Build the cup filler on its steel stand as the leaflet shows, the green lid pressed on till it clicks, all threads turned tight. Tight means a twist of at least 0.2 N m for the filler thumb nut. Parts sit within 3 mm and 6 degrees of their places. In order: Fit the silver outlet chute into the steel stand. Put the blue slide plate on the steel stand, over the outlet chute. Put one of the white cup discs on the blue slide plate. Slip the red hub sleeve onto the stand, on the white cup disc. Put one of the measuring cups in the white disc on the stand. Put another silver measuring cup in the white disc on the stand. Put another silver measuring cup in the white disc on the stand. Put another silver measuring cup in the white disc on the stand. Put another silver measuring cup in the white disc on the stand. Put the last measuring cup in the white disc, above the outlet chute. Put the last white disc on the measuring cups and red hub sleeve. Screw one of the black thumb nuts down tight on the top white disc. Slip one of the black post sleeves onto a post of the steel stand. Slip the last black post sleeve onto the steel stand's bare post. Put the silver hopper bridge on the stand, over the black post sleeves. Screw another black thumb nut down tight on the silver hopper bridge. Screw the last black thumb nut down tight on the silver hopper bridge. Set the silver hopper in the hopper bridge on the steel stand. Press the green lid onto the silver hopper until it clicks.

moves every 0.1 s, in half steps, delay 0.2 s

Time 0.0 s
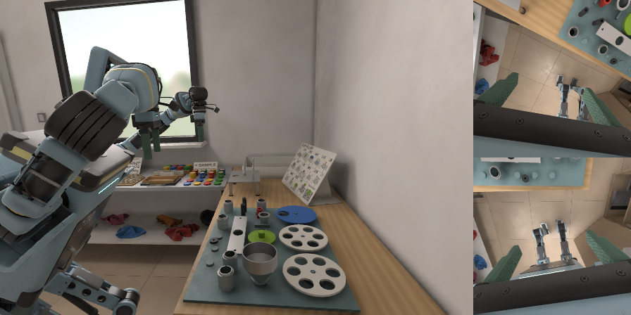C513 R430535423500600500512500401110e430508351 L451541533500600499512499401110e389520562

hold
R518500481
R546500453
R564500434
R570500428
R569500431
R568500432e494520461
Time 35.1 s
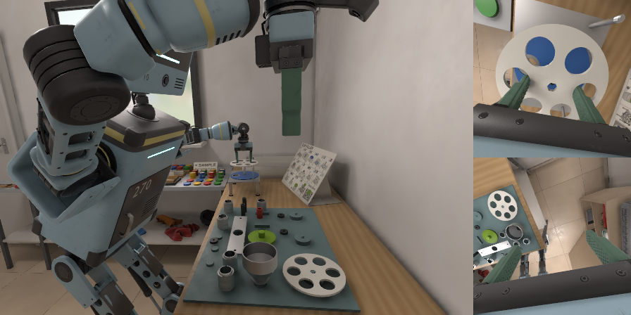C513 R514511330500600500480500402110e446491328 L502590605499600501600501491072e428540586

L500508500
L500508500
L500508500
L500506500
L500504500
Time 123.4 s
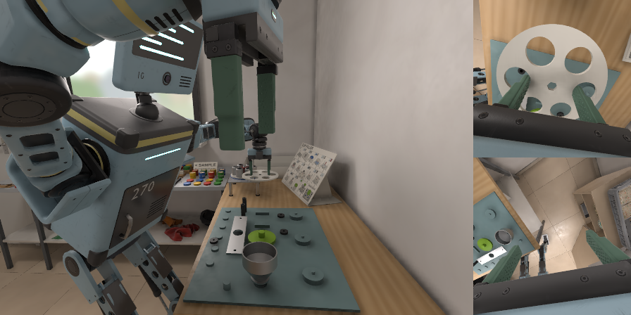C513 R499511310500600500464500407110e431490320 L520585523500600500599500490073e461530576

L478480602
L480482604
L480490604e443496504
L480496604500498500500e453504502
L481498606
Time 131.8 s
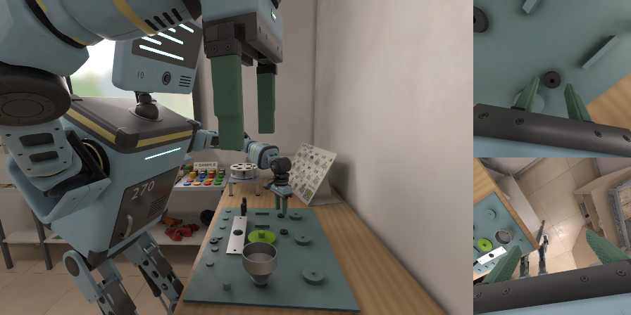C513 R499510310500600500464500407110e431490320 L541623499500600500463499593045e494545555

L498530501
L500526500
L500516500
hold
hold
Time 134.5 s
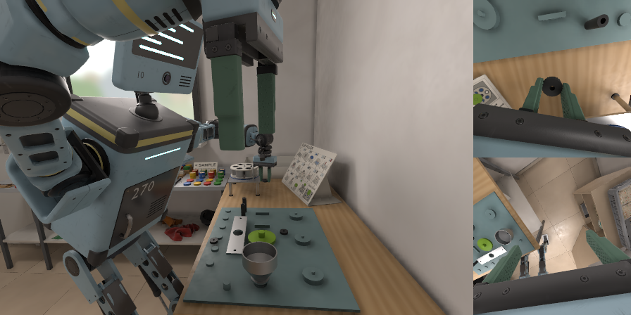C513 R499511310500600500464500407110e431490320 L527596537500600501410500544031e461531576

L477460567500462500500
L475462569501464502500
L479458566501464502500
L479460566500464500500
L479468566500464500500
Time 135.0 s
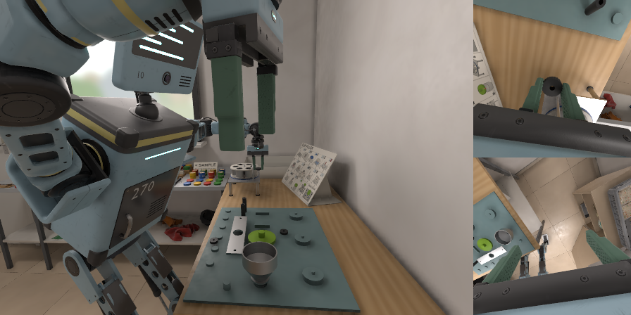C513 R499511310500600500464500407110e431490320 L520585556500600501400500510031e447528579

L477478567500462500500
L477488567500462500500e469498501
L477496567500464500500e469502501
L476502566501464502500e474500500
L477506567501462502500e478498500
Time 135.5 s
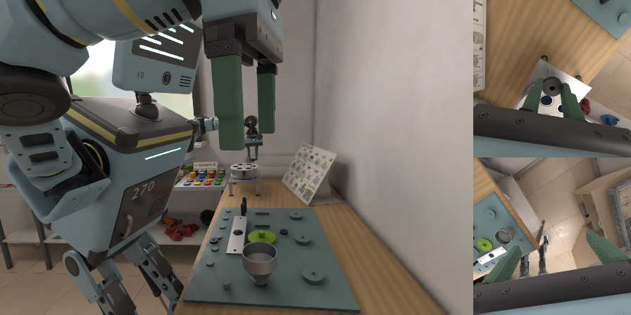C513 R499511310500600500464500407110e431490320 L513577574500600500403500475031e437526580

L479512566500462500500
L479518566502464499500
L476522566502464499500
L478526565500464500500
L481534555500468500500e496510501
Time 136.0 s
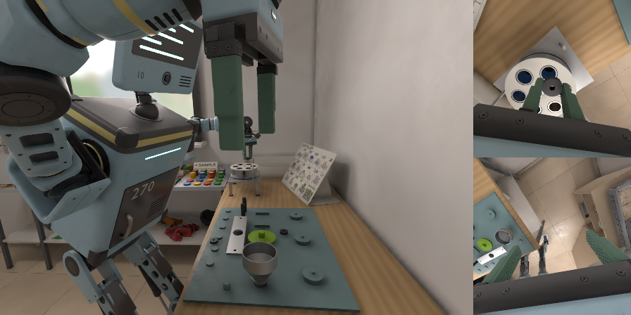C513 R499511310500600500464500407110e431490320 L507580593500600501418500443031e431526579

L487540542500476500500
L494526523502488499500
L498508508
hold
hold
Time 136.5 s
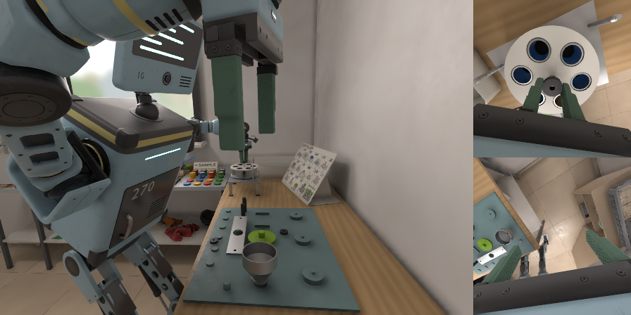C513 R500510311500600500464500407110e431490320 L502588606500600501435500424031e430527579

L501506497
L501514497
L499514498
L500508500
L500508500
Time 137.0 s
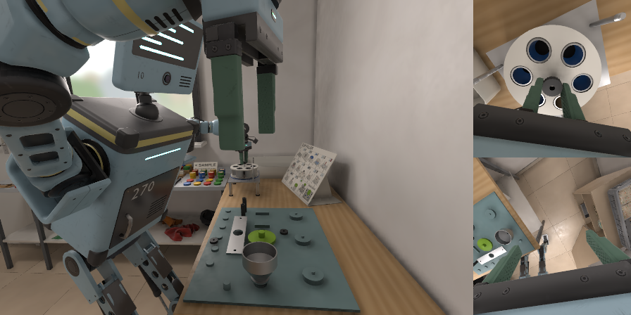C513 R499511310500600500464500407110e431490320 L502589605500600501435501424031e430527579

L502510499
hold
hold
L500504500500542500500
L500502500500586500500e498508501
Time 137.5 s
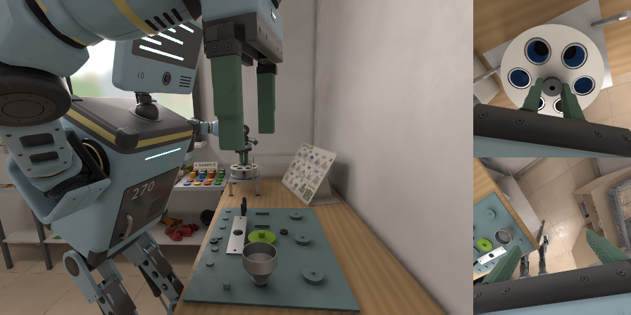C513 R499511310500600500464500407110e431490320 L502591605500600501435501424031e430527579

L500502500500602500500
L500502500500604500500e500504500
L499502498500604500500
L499502498500604500500e500504500
L499502498500604500500
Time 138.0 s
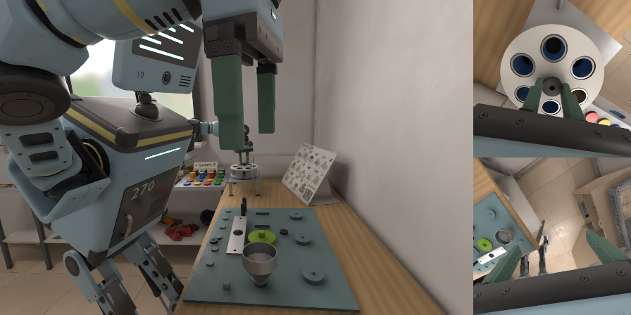C513 R499511310500600500464500407110e431490320 L502591605500600501401500484031e430528580

L499502498500604500500e497504499
L497502499500604500500
L497502499500602500500e498508501
L497502499500602500500
L497502499500604500500e497502499
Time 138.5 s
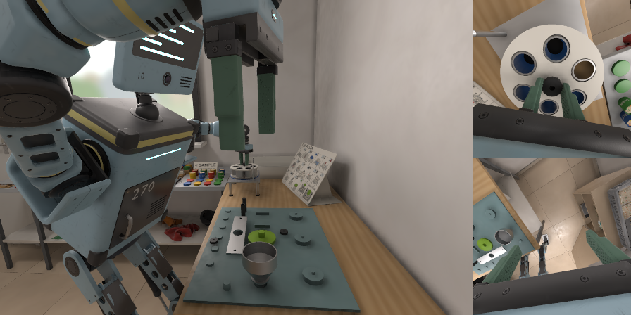C513 R500511310500600500464500407110e431490320 L502591605500600501425499566031e430529579

L497502499500604500500
L497502499500604500500e498508501
L498502501500604500500
L497502502500604500500
L497502502502602499500e497502499
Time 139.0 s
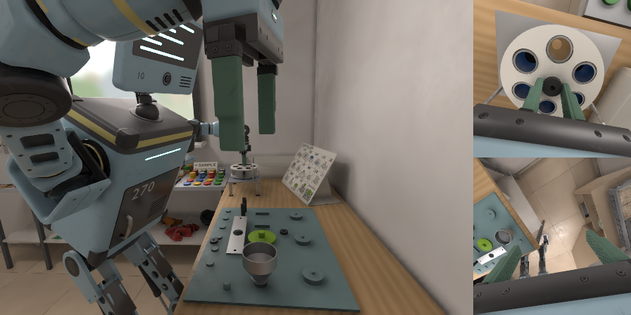C513 R500510310500600500464500407110e431490320 L502592605500600501521499598031e430530580

L497502502500602500500
L498502501500604500500e497504499
L498502501502602499500
L499502503500602500500e497504499
L499502503500604500500
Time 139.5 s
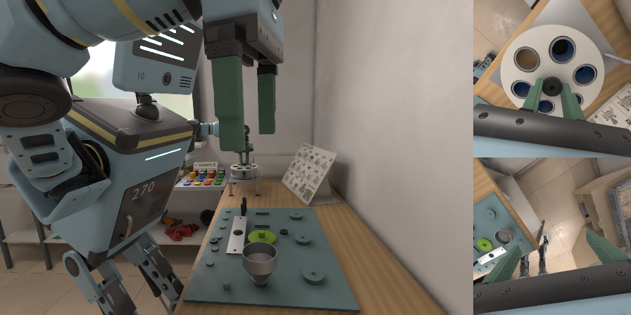C513 R499510310500600500464500407110e431490320 L502592605499600501593500537031e430530580

L499502503500602500500e497504499
L499500503500602500500
L499500503500604500500e497504499
L499500503499596498500
L501500502499560498500
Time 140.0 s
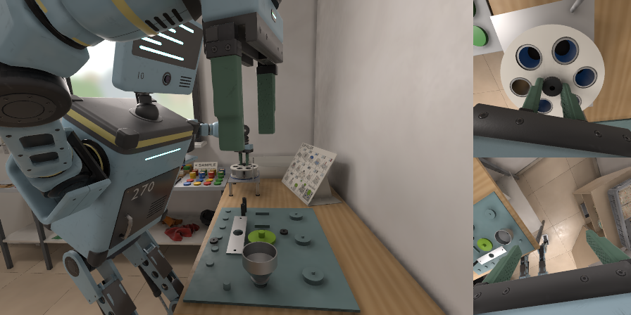C513 R499511310500600500464500407110e431490320 L502592605499600501583501445031e430531580

hold
L501500502
L501500502500500500500
hold
L501500502499500498510
L501500502500498500508
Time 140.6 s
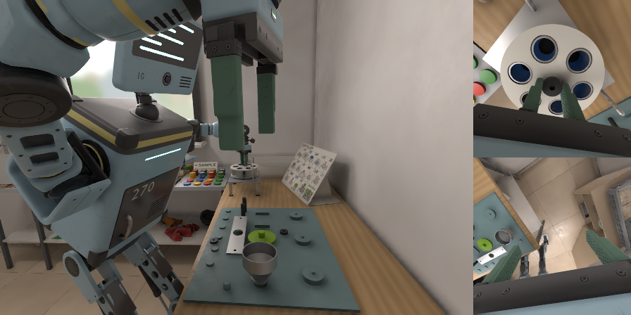C513 R499511310500600500464500407110e431490320 L502592605499600501550501413031e430531580

L501500502500498500500
hold
hold
L500504500
L502506499500494500500
L502504499500458500500e497504499
